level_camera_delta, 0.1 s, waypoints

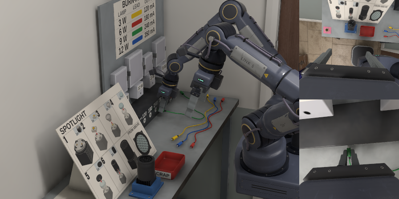R 35 884 1974, -25 96 10, 40 0 92, 12. L 123 585 1330, -27 96 12, 40 0 92, 110. Base. Camera 926, -1 39 92, 100 2 0

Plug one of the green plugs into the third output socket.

R493499503500499500488 L501500499499499499500 B500500499
